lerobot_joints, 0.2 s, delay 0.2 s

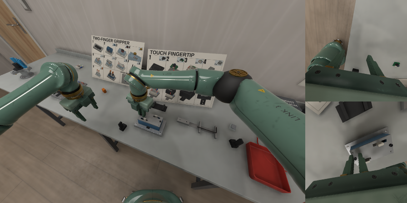R joints 95 1 -95 80 -126 101 80, 479 54 71, -1 -1 -100, -53 -85 1, 14. L joints 62 55 -48 112 123 -134 -16, 463 300 101, 0 0 -100, 92 -38 0, 66. Torso joints 271. Base. Head 0 48. Camera 174 0 503, 67 0 -75, 0 -100 0
{"right_j1.pos": 94.6, "right_j2.pos": 1.3, "right_j3.pos": -95.5, "right_j4.pos": 79.5, "right_j5.pos": -125.7, "right_j6.pos": 101.3, "right_j7.pos": 79.6, "right_grip.pos": 13, "left_j1.pos": 61.6, "left_j2.pos": 54.9, "left_j3.pos": -47.7, "left_j4.pos": 112.1, "left_j5.pos": 122.6, "left_j6.pos": -133.9, "left_j7.pos": -16.1, "left_grip.pos": 60, "t1.pos": 270.6, "forward.pos": 0.0, "left.pos": 0.0, "turn_left.pos": 0.0, "pan.pos": -0.1, "tilt.pos": 48.2}

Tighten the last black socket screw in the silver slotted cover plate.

{"right_j1.pos": 98.6, "right_j2.pos": 0.7, "right_j3.pos": -100.6, "right_j4.pos": 80.0, "right_j5.pos": -118.7, "right_j6.pos": 95.5, "right_j7.pos": 26.6, "right_grip.pos": 13, "left_j1.pos": 61.8, "left_j2.pos": 54.9, "left_j3.pos": -47.8, "left_j4.pos": 112.2, "left_j5.pos": 122.8, "left_j6.pos": -134.0, "left_j7.pos": -16.0, "left_grip.pos": 60, "t1.pos": 269.9, "forward.pos": 0.0, "left.pos": 0.0, "turn_left.pos": 0.0, "pan.pos": 0.0, "tilt.pos": 48.2}
